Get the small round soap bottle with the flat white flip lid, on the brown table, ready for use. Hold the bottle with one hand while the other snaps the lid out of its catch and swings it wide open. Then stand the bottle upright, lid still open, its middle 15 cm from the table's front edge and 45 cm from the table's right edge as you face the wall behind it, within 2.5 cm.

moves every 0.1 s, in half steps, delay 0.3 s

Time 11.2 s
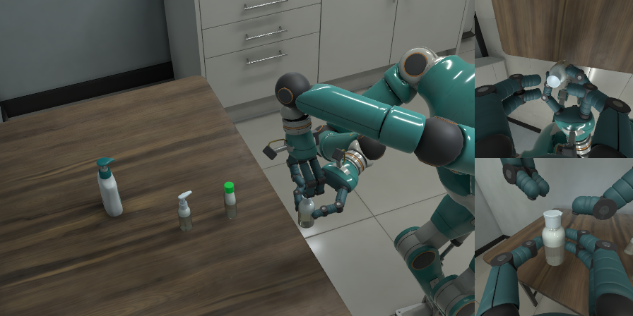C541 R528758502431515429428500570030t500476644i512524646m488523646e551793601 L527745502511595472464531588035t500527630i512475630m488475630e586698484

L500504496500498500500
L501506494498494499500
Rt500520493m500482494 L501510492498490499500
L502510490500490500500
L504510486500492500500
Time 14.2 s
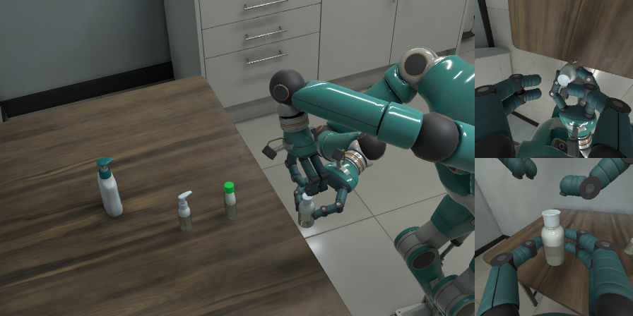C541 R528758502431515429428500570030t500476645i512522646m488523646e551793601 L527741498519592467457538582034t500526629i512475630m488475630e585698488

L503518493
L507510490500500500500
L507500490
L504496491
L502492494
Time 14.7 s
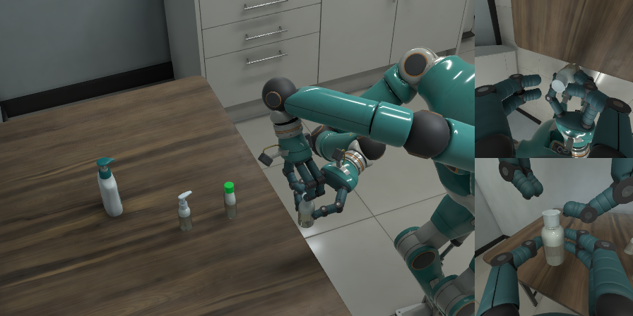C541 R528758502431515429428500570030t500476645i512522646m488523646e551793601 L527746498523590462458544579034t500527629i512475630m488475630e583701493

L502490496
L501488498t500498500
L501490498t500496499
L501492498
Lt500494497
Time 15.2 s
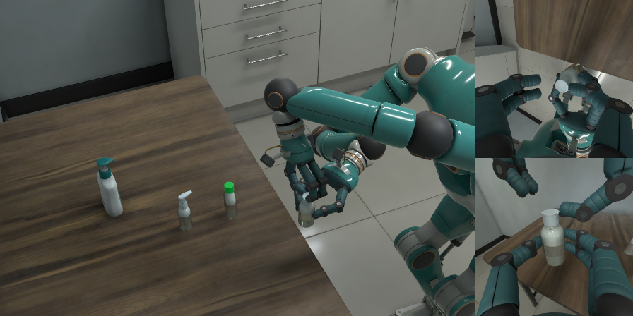C541 R529757502431515429428499569030t500475645i512522646m488523646e551793601 L528745497523590462458544579037t500529630i512475630m488475630e584700491

R499504502499502497500 Lt500493497
hold
Lt500492496
hold
L501494498498500499500t500491495
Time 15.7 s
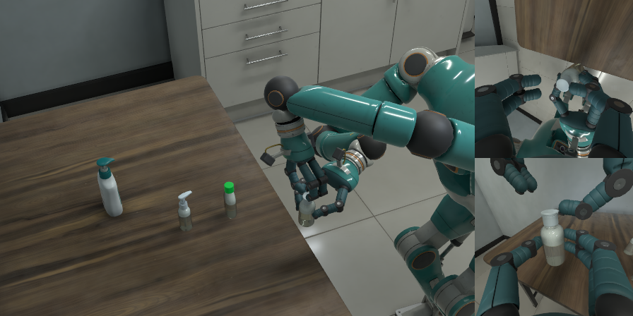C541 R529757502431515429428500570030t500475645i512522646m488523646e551793600 L528744497523590462458544579038t500530631i512475630m488475630e584699491

L502490496496500498500
L502486494496500498500
L503482493496500498500t500490494e504488511
R497508503501500498500 L503482493496500498500e504486515
R497510503t500523491i500487495m500483494 L502484494496498498500e507490514
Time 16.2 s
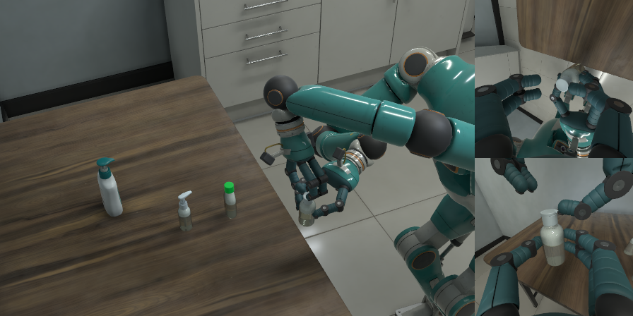C541 R529757501431515429428500570030t500475645i512521646m488523646e551793600 L528744496524589460459546579037t500529631i512475630m488475630e584700492

L502486494t500489493
Lt500488492
Ri500489496
Lt500487491
Lt500487491
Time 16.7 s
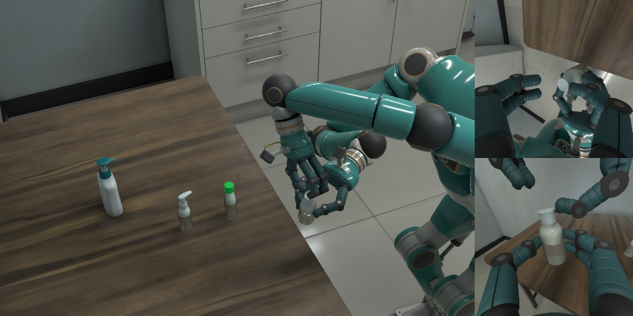C541 R529756501431514429428499569030t500474645i512520646m488523646e551792600 L529742495526587458460549577038t500530631i512475630m488475630e584698495

L502488496499500502500
L502484496t500486490
L502480494498500499500e505490513
L502478494e505488518
L501488498498500499500t500498499e503492512
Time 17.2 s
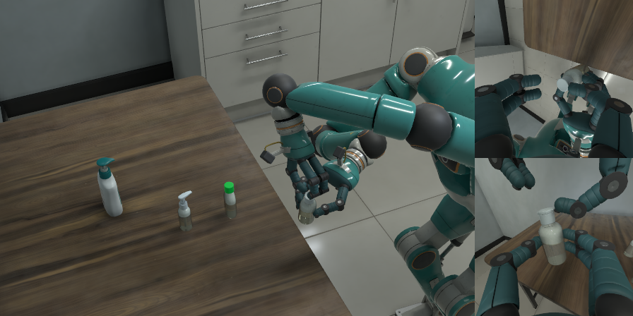C541 R529756501431514429428499569030t500474645i512520646m488523646e551792600 L529742495525587457460550577037t500529631i512475630m488475630e584698495

L501494498t500508506e501496509
L501498498498500499500t500510507
hold
Lt500504502
hold
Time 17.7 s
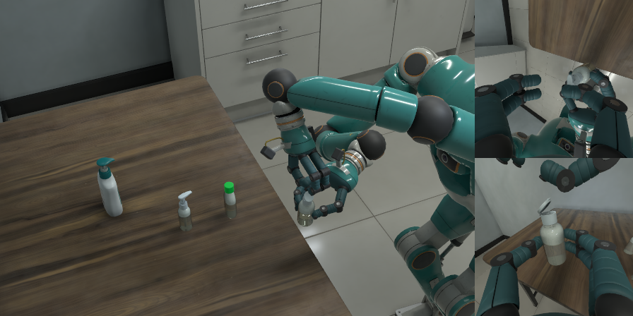C541 R528758502431516429428500570030t500475645i512521646m488524646e551793601 L529738494526586456460552576029t500521626i512475630m488475630e585696498

L500500500502500501500
L499504502509500504500
L498508504518500508500
L497512503526500511500
L497514501529498513500
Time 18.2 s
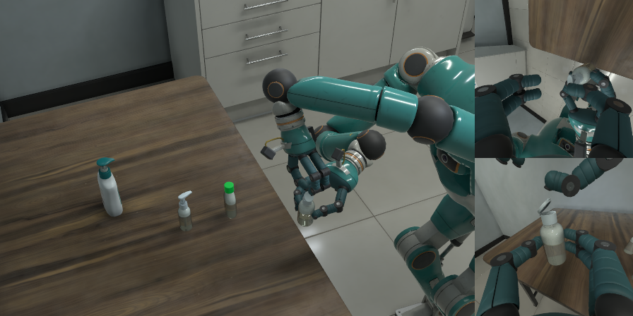C541 R528758502431516429428500570030t500475645i512521646m488524646e551793601 L529738494526586456460551576034t500527629i512475630m488475630e585696498

L497516503531498513500
L497518503529500514500
L499520502518500510500
L502520501509500504500
L505514493
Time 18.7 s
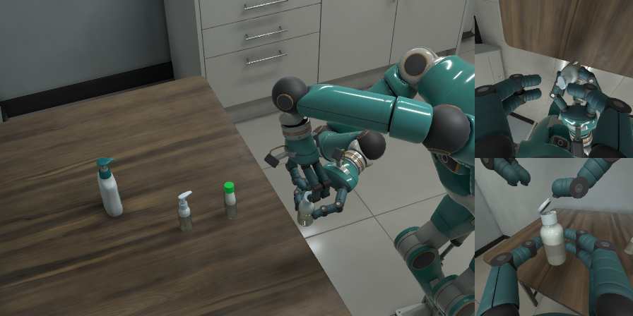C541 R528758502431516429428500570030t500475645i512521646m488524646e551793601 L528742495516596479455526585035t500527629i512475630m488475630e589693486

L507508483
L511504479
R500500500 L514504478
L513502475
L513504475
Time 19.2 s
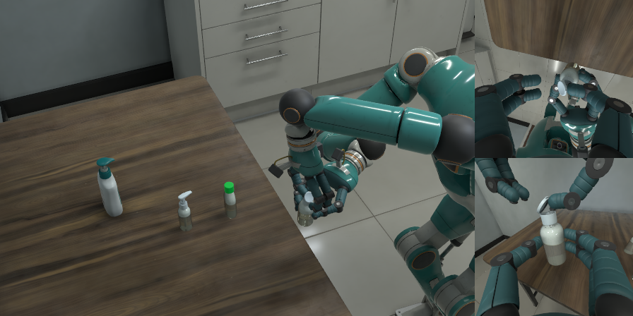C541 R528758502431516429428500570030t500475645i512521646m488524646e551793601 L529746494513598485454519587035t500527629i512475630m488475630e592692478

L512504477t500499500
L511502481
L509494484
L506488485
L505482489e508488501
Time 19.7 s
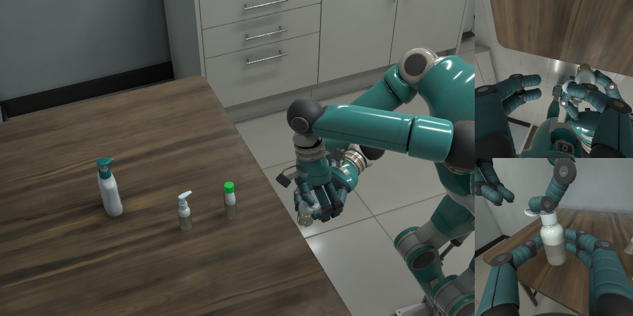C541 R528758502431516429428500570030t500475645i512521646m488524646e551793601 L533747487513598485454519587035t500527629i512475630m488475630e596691472

L503478493
hold
L501496498
hold
L500500500
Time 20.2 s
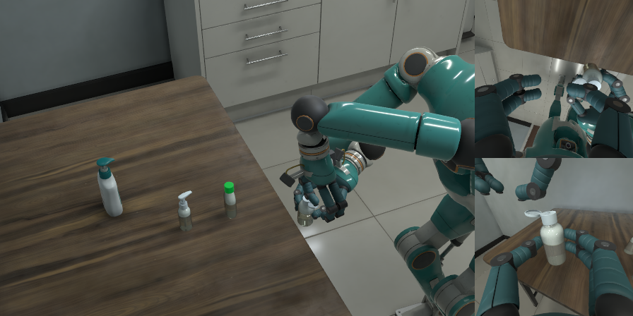C541 R528758502431515429428500570030t500475645i512521646m488524646e551793601 L534743484513598485454519587034t500527629i512475630m488475630e598689471

R499500502 L502498501
R493500512500502500500 L505488493
R480500526500504500500 L510478482
R464500548498506499500e494502545 L519468467
R453500565497510501500e495500563 L527466453
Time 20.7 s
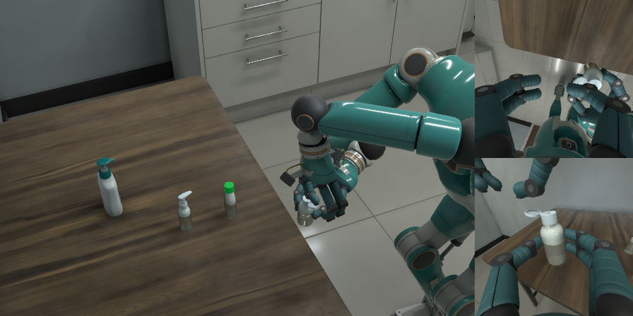C541 R528758502431516429428500570030t500475645i512521646m488524646e551793601 L534742484513598485454519587034t500527629i512475630m488475630e598689471

R443500576497512501500e497498573 L532474442
R439500581497512501500e502498577 L534484436
R439502581497512501500e504498578 L535492439e534508451
R439500581496512500500e507494575 L533494443e531512454
R439500581496512500500e510492574 L523496456
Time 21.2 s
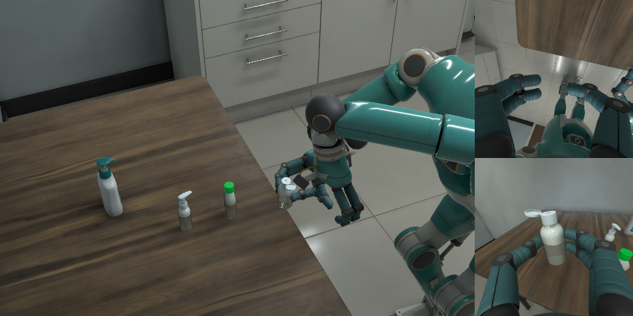C541 R516758518425514435434501575030t500475645i512521646m488524646e550793614 L541735472513598485454519587034t500527629i512475630m488475630e605686465

R440502579497512501500e514492569 L514496473
R440510579497514501500e521496563 L507498488
R441520577496516500500e527502558
R442530573496518500500
R444540574496518500500
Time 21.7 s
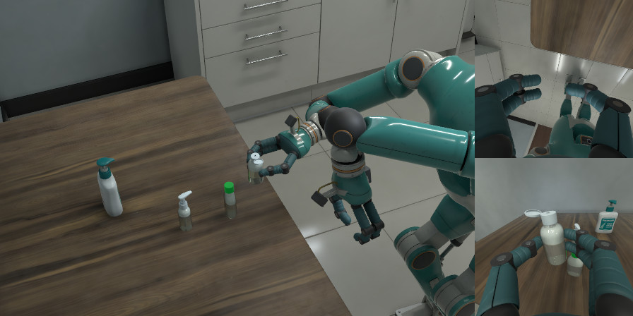C541 R499758540419512443443503582030t500475645i512521646m488524646e552792635 L547734461513598485454519587034t500527629i512475630m488475630e612688455

R445544572496520500500e536520533 L500500500
R445546572496520500500e534518528
R445546572496520500500e534520521
R448546571496520500500e533522514
R448544569497518501500e528518512
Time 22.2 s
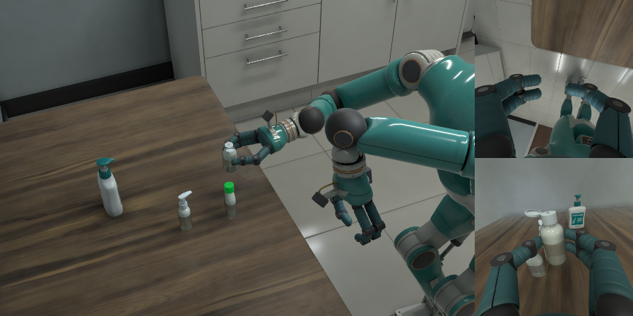C541 R484768561410510457457507590030t500475645i512521646m488524646e561795647 L547734460513598485454519587034t500527629i512475630m488475630e613687455

R450546566497514501500
R456544557497510501500e529524499
R464540548i500488497m500481493e526522496
R474530535
R483520523
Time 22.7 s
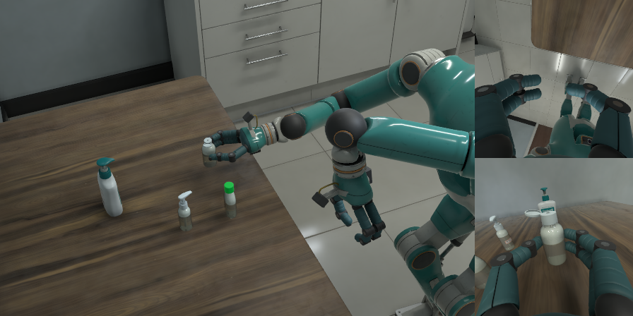C541 R469780580405508471471510595030t500475645i512522646m488524646e569799652 L547734460513598485454519587034t500527629i512475630m488475630e613688455

hold
R498502504
hold
hold
hold
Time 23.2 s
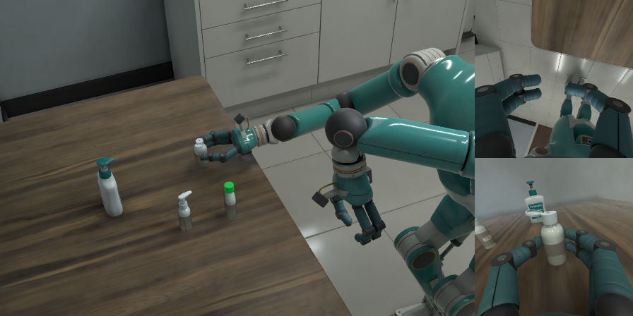C541 R464786587404508472473510596030t500476645i512522646m488524646e573802652 L547734460513598485454519587034t500527629i512475630m488475630e613687455

R499502497
R500506496
R500510496
R499512497
R500512500
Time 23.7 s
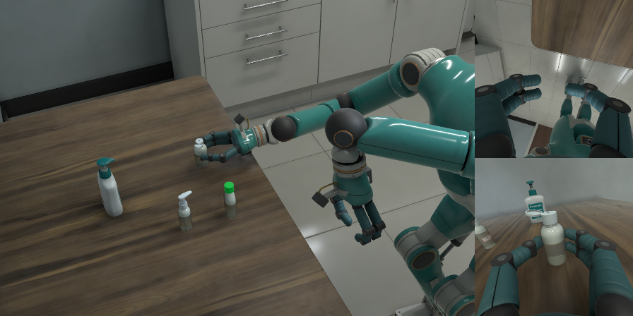C541 R464786587404508472473510596030t500476645i512522646m488524646e573802652 L547734460513598485454519587034t500527629i512475630m488475630e613687455

R500510500
R500510500
R500510500
R500512500
R500500500
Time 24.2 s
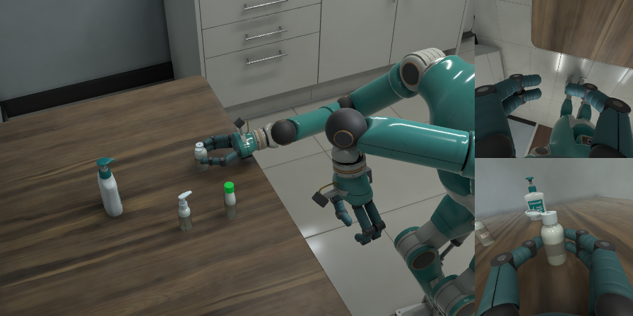C541 R464789586404508472473510596030t500476645i512522646m488524646e574804651 L547734460513598485454519587034t500527629i512475630m488475630e613687455

hold
hold
hold
hold
hold
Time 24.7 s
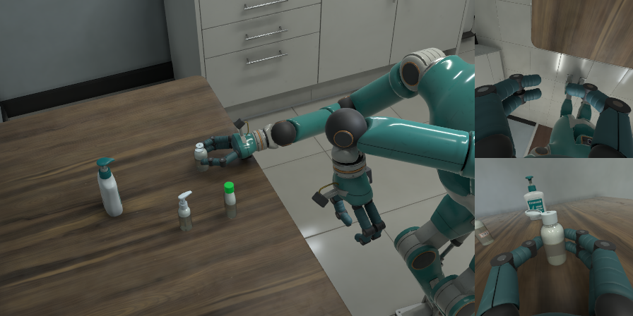C541 R464790586404508472473510596030t500476645i512522646m488524646e575805650 L547734460513598485454519587034t500527629i512475630m488475630e613687455

Rt500519493m500482494
Rt500509498i500495499m500492498
Rt500499500i500501500m500501500
Rt500498500i500502500m500502500
Rt500498500i500503500m500502500
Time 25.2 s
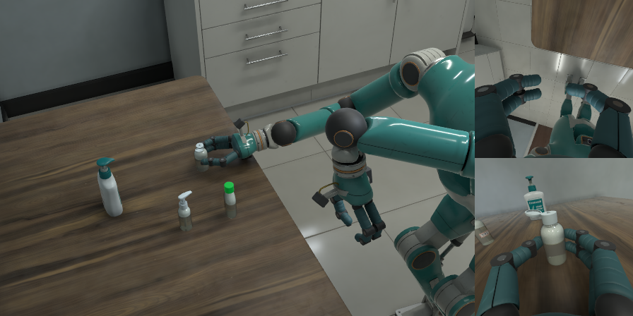C541 R464790586404508472473510596030t500476645i512522646m488524646e575805650 L547734460513598485454519587034t500527629i512475630m488475630e613687455

Rt500497500i500503500m500503500
Rt500491500i500510500m500509500
Rm500508500
hold
Rm500502500
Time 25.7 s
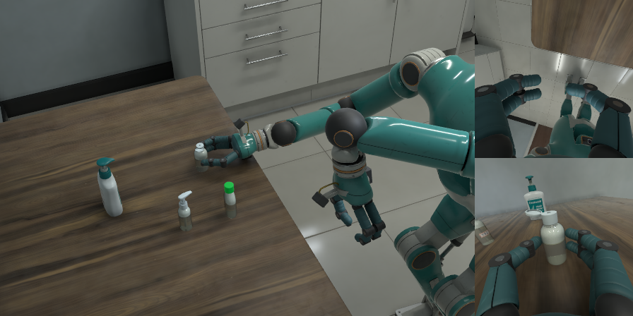C541 R464790586404508472473510596038t500472645i512526647m488528647e575805650 L547734460513598485454519587034t500527629i512475630m488475630e613687455

Rt500498500i500502500m500501500
R506498502t500491500i500509500m500508500
R515496504
R528494510t500494500
R542492514m500503500
R552482516e530498531
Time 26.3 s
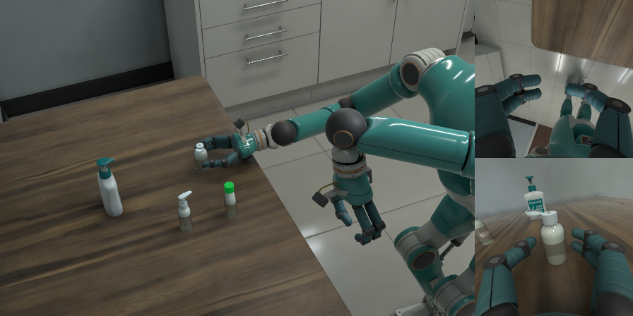C541 R465790586404508472473510596057t500462645i512536647m488536647e575805651 L547734460513598485454519587034t500527629i512475630m488475630e613687455

R560468517e530492537
R567456520e528486540
R571448522e527482542
R560452517e522482535
R543464512e514486523
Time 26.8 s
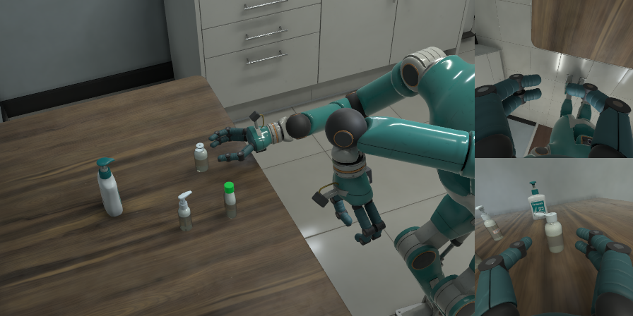C541 R477785590404508472473510596069t500456645i512543647m488542647e582804657 L547734460513598485454519587034t500527629i512475630m488475630e613687455

R524480506e507492514
R510492502
hold
hold
hold
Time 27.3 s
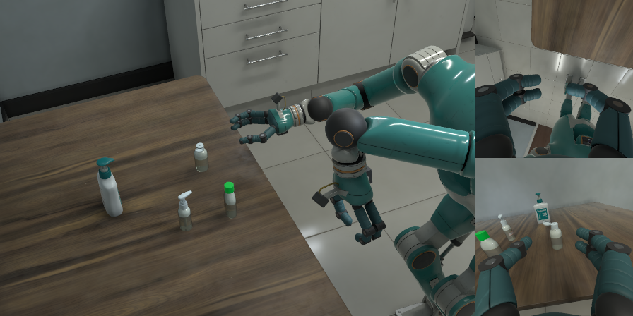C541 R490775594404508472473510596069t500456645i512543647m488542647e587801666 L547734460513598485454519587034t500527629i512475630m488475630e613687455

hold
hold
hold
hold
hold
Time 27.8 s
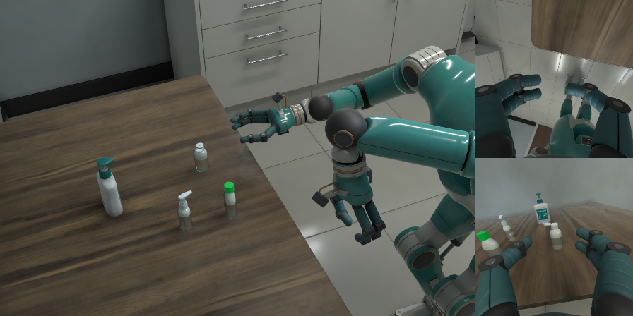C541 R491775594404508472473510596069t500456645i512543647m488542647e587800666 L547734460513598485454519587034t500527629i512475630m488475630e613687455

hold
hold
hold
hold
hold
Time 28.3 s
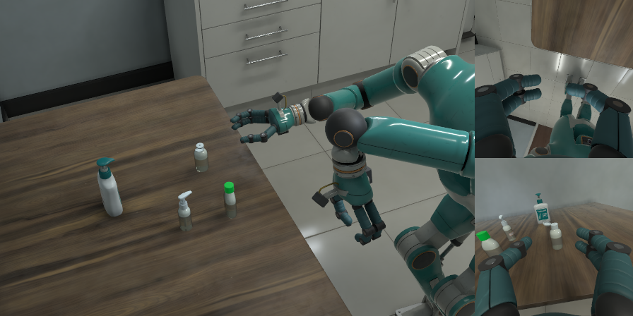C541 R491775594404508472473510596069t500456645i512543647m488542647e587800666 L547734460513598485454519587034t500527629i512475630m488475630e613687455

done
